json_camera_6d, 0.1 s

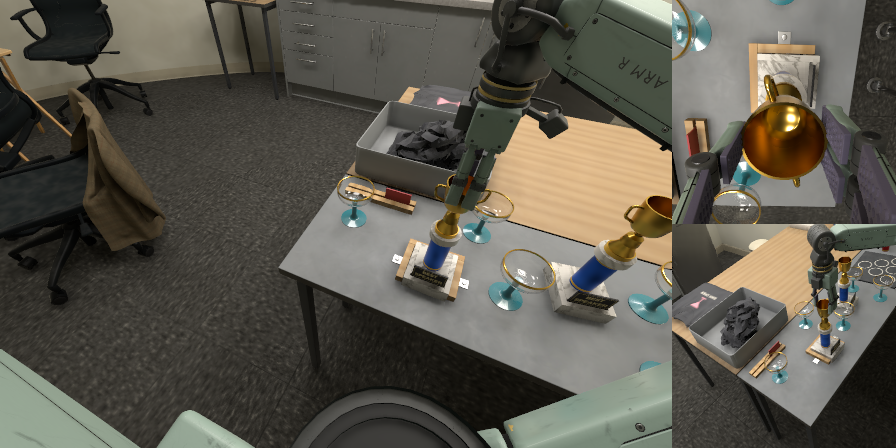R 214 -64 493, 0 68 73, -41 67 -62, 55. Base. Camera 1337, 0 -67 -74
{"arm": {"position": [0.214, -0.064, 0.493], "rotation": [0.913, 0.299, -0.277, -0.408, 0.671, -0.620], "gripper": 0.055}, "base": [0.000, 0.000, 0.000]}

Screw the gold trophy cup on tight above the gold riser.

{"arm": {"position": [0.214, -0.064, 0.493], "rotation": [0.665, 0.550, -0.505, -0.747, 0.488, -0.452], "gripper": 0.046}, "base": [0.000, 0.000, 0.000]}
